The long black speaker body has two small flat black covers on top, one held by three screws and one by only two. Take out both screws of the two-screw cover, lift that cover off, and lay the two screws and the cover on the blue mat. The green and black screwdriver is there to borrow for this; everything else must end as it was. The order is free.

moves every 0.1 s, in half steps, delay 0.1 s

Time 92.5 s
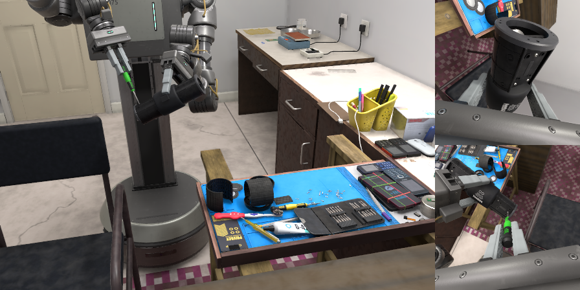C527 R429580522542581459429501430016e347496538 L463597509488565425464426443069e481627590

R501500502
R498500501
R500502500
R501502497
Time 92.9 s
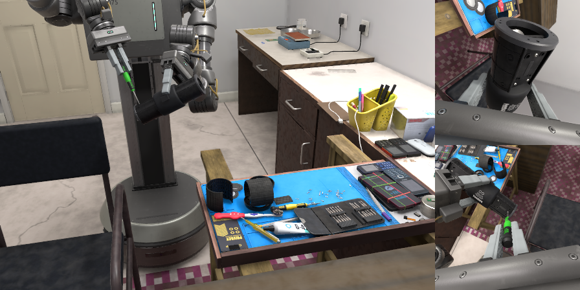C527 R430580522542581459429501430016e347496538 L463597509488565425464426443069e481627590

R502502499
hold
hold
hold
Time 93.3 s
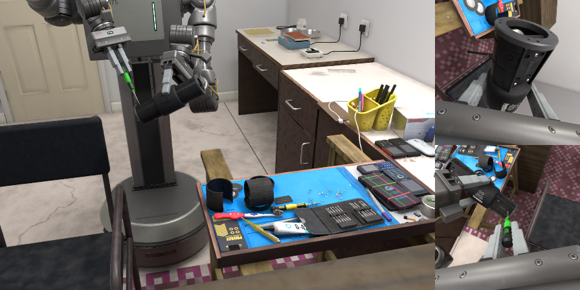C527 R430580522542581459429501430016e347496538 L464597508489565425464427443069e482627590

hold
R500502500483462518500
R503502501464422537500e496500500
R504504502454400546500
R502504503452398547500
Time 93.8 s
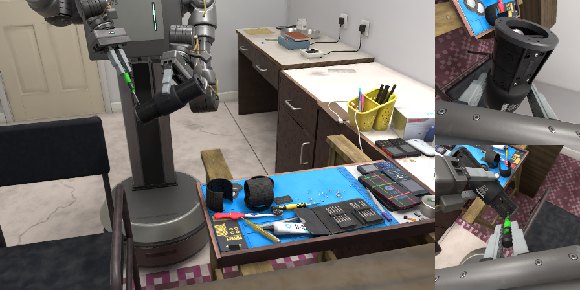C527 R430580522542581460448485416016e347497538 L464597508489565424463427443069e482627590

R502504503452398547500e499496503
R501504502450396548500
R501504502451396550500
R500502504451398550500e508492505
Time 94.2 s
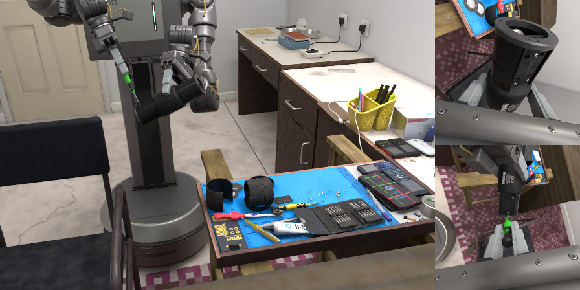C527 R430581522543582462521450416016e346496538 L464597508489565424463427443069e483627590

R499502503451398550500
R499502503452398547500e507488507
R498504501453396549500
R498504501453398549500
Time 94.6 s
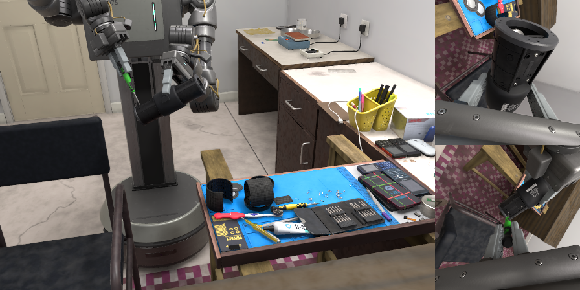C527 R430581522541584464581448471016e348494539 L464597508489565424463427443069e482627590

R498504501453396549500e513488509
R498504501450396548500
R497502499452396547500
R497502499451396550500e514488507
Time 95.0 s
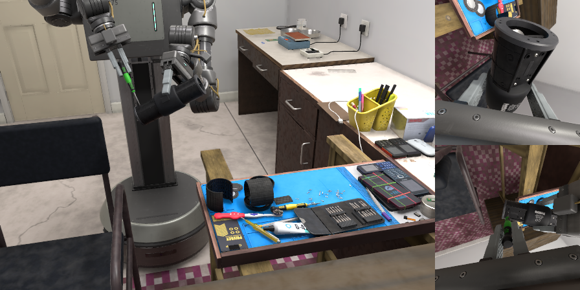C527 R429581522539585463587480545016e350491541 L464597508489565424463427443069e483627590

R499502498451398550500
R499502498451398550500
R499502498453398549500e512490507
R499502498451396550500
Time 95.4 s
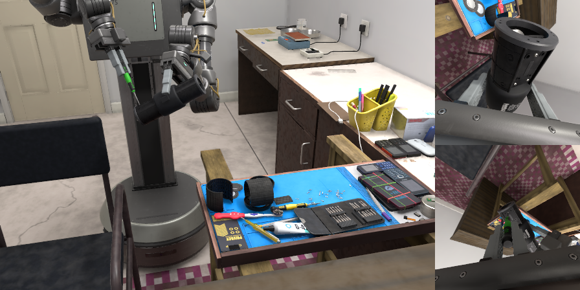C527 R429581522537584461536526590016e352489543 L464597508489565424463427443069e483627590

R499502498451396550500
R501500497451396550500e506494506
R501500497451398550500
R502500499451398550500
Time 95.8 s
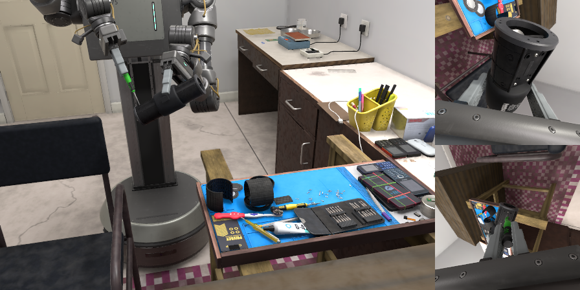C527 R429581522537583459461554574016e353487544 L464597508489565424463427443069e483627590

R502500499453398549500e502498503
R502500499451396550500
R503500501452398547500
R503502501455404545500e498498501
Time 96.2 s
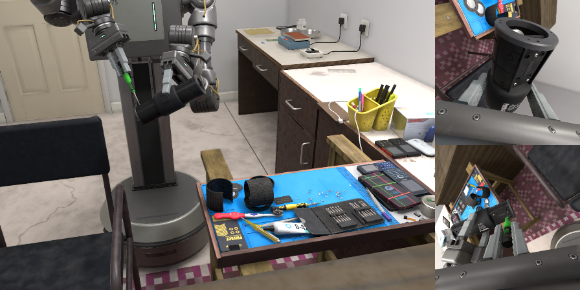C527 R429581521539582458412547509016e353486545 L464597508489565424463427443069e483627590

R503502501470436531500
R501502502485472514500
R501502502
hold
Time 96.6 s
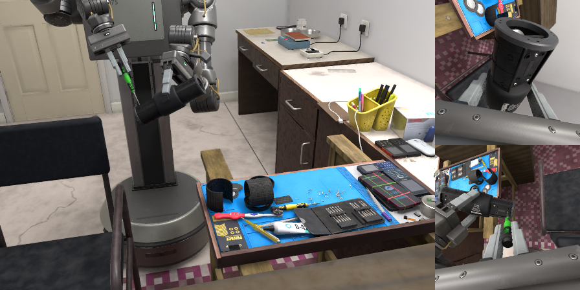C527 R430581521541581458411524461016e353486545 L464597508489565424463427443069e483627590

hold
R497494502
R494488506505506497500
R494488506520538483500
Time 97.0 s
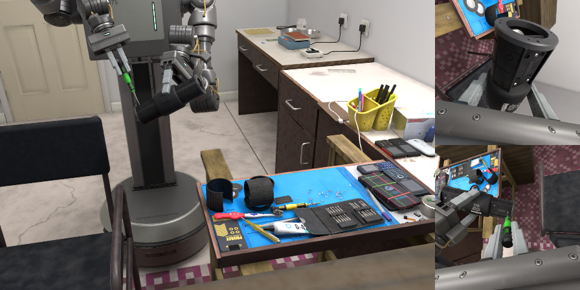C527 R429580521541581458412524460016e352485545 L464597508489564424463427443069e482627590

R493494504537574465500
R497498502546598454500
R498502501547602451500e507498503
R498502501547602451500
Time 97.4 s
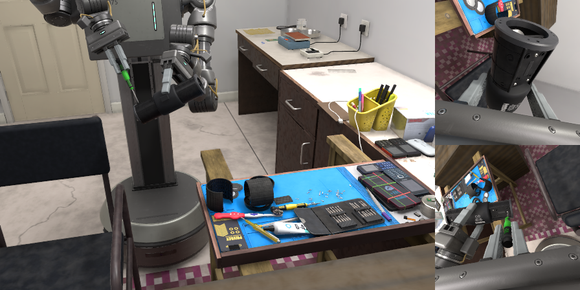C527 R428579522539582458411545504016e351485546 L463597509488564424464426443069e481627590

R497500502548602453500
R498500504548602453500
R499500503548602453500e501504497
R499502503547602451500
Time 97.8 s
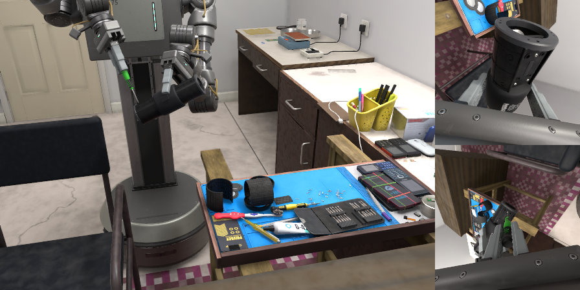C527 R428579523537583459456555571016e352486545 L463597509488565425464426443069e481627590

R500500504549604450500
R500500504549604450500e493506493
R501500502549602450500
R502500503550602452500
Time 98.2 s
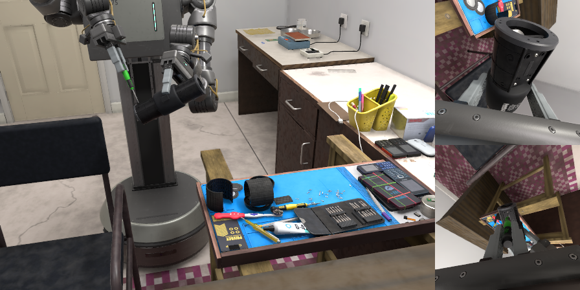C527 R428579523537584461530529591016e351487544 L463597509488564425464426443069e481627590

R502500503550602452500e490510495
R502498503548602453500
R501498502547602451500
R503498501547602451500
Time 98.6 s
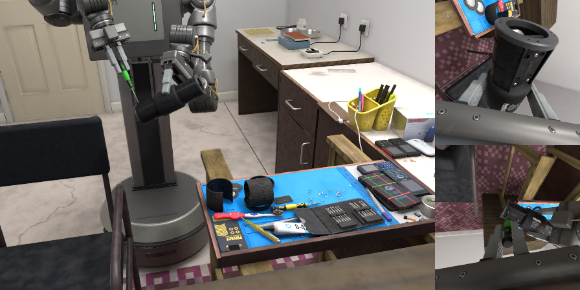C527 R428580523538585464585483551016e349489543 L463597509488565425464426443069e481627590

R503498501548602453500e490510492
R503498501550602452500
R503498501550602452500e492506495
R500498500548602453500
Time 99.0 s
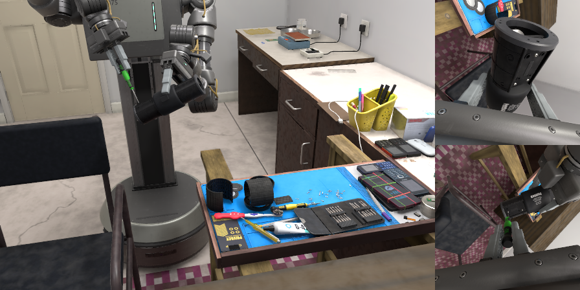C527 R429579523541584464583450477016e347492541 L463597508488565425464426443069e481627590

R500498500547602451500
R502498499547602451500e497508495
R501500497549604450500
R501498497550604452500e502502499
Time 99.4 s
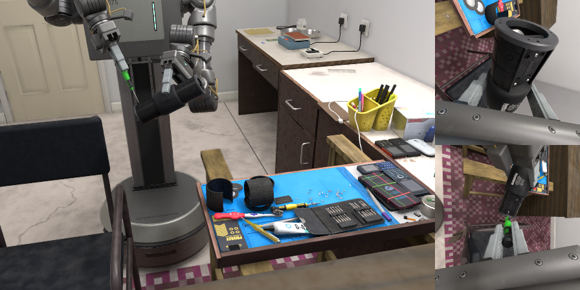C527 R429579523543582462527448419016e346493540 L463597509488565425464426443069e481627590

R499500498550602452500
R499498498549602450500e504500500
R499500498545596455500
R499498498530564469500
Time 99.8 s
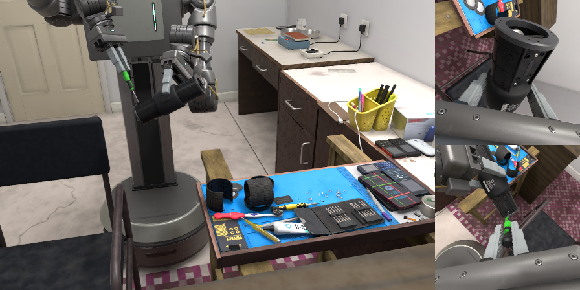C527 R429579522543581460453482414016e346494539 L463597509488565425464426443069e481627590

hold
hold
R499500503500500500500
hold
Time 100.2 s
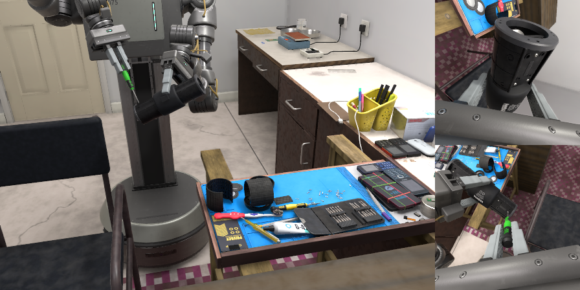C527 R429579522542581459429501429016e347494539 L463597509488565425464426443069e481627590

hold
R502502499
R502504496
R501504497
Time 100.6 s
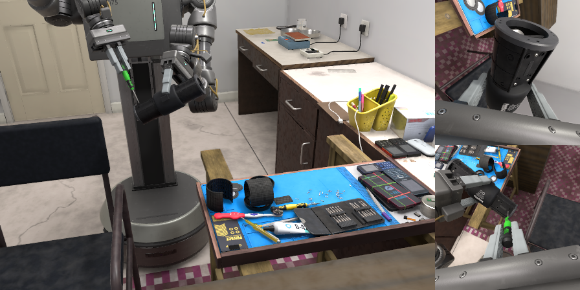C527 R429579522542581459429501429016e347494539 L463597509488565425464426443069e481627590

R499502498
R501500502
hold
hold
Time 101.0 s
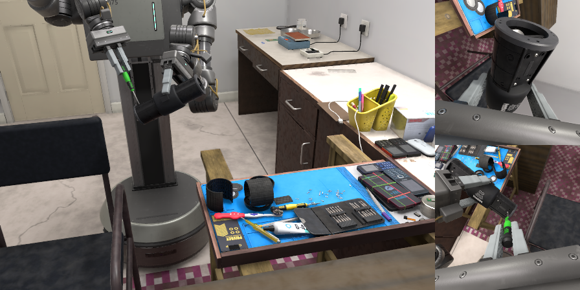C527 R429580522542581459429501429016e347495539 L463597509488565425464426443069e481627590

R498500501
R499500503
R501500502
R501500502
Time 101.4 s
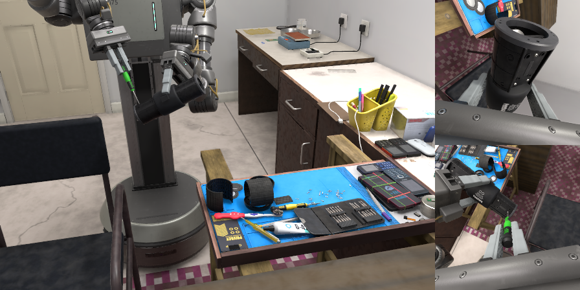C527 R429580522542581459429501429016e347495539 L463597509488565425464426443069e481627590

R498500501
R500502500502500499500
hold
R502502499
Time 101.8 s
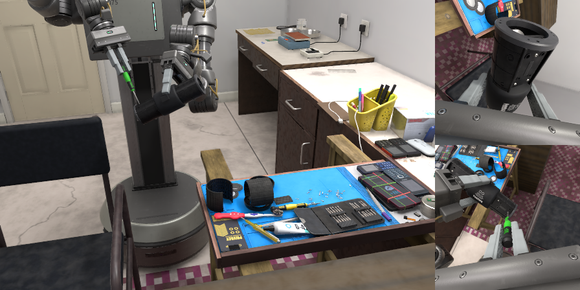C527 R429580522542581459429501429016e347495539 L463597509488565425464426443069e481627590

hold
hold
hold
hold
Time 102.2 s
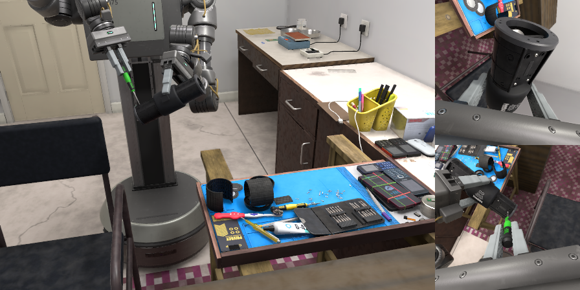C527 R430580522542581459429501430016e347495538 L464597509489565425463427443069e482627590

R501502502481462519500
R504502502464422537500e499496503
R504504502452400547500
R504504502452398547500
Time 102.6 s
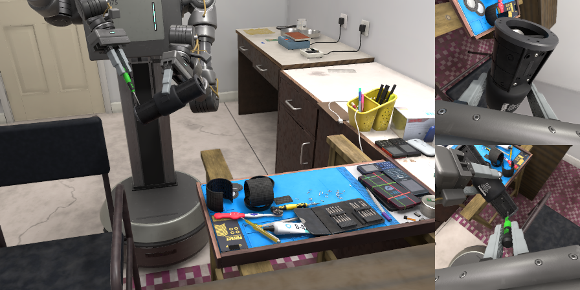C527 R430580522542581460456480412016e347495539 L464597508489565425463427443069e482627590

R502504503452398547500e498498501
R501504502453396549500
R499502503452396547500
R500504504450396548500e505494504
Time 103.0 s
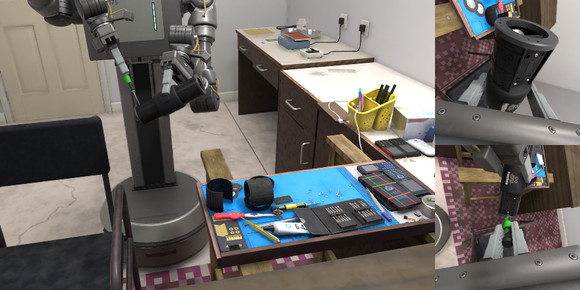C527 R430581522542583463531448420016e347494539 L464597508489565424463427443069e483627590

R499504503450398548500
R499504503451398550500
R498502501453398549500e509490506
R498504501453396549500
